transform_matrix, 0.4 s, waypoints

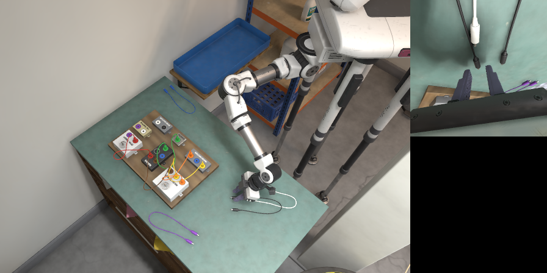R 551 457 37, 49 0 -87, 1 100 1, 28. Base. Camera 741 1018 1385, -5 -54 -84, -100 5 2
matrix: -0.869 0.009 0.494 0.551 0.011 1.000 0.001 0.457 -0.494 0.007 -0.870 0.037; gripper: 0.028
base: 0.000 0.000 0.000

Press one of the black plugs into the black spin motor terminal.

matrix: -0.710 0.038 0.704 0.547 0.034 0.999 -0.019 0.457 -0.704 0.011 -0.710 0.021
